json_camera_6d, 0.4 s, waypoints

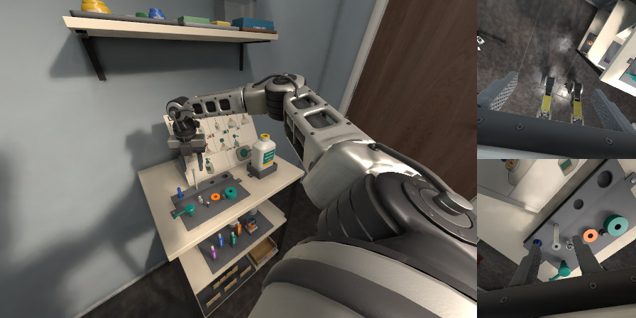R -165 31 573, 0 83 55, 100 -6 8, 48. L -421 62 152, 0 83 56, 66 -42 63, 110. Base. Head -49 34. Camera 469, 0 -83 -55
{"right": {"position": [-0.165, 0.031, 0.573], "rotation": [-0.093, -0.549, 0.830, 0.996, -0.055, 0.075], "gripper": 0.048}, "left": {"position": [-0.421, 0.062, 0.152], "rotation": [-0.755, -0.365, 0.544, 0.655, -0.419, 0.629], "gripper": 0.110}, "base": [0.000, 0.000, 0.000], "head": [-0.856, 0.588]}

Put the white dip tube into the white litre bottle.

{"right": {"position": [-0.165, 0.032, 0.574], "rotation": [-0.094, -0.550, 0.830, 0.996, -0.053, 0.077], "gripper": 0.010}, "left": {"position": [-0.421, 0.062, 0.152], "rotation": [-0.756, -0.365, 0.544, 0.655, -0.419, 0.629], "gripper": 0.110}, "base": [0.000, 0.000, 0.000], "head": [-0.855, 0.588]}
